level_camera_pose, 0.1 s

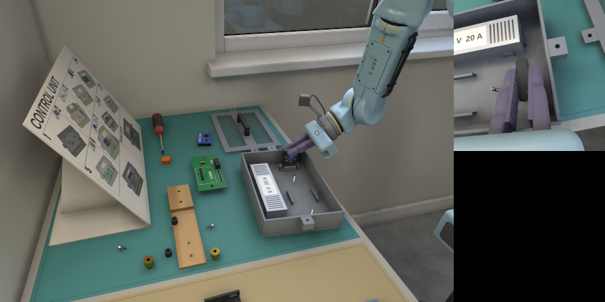R 160 428 637, -83 54 -13, -16 -1 99, 11. Base. Camera 495, 0 57 82, 100 -1 0
R540607409417554487484499599011 B500500500

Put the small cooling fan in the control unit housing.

R540609409417554487484499599008
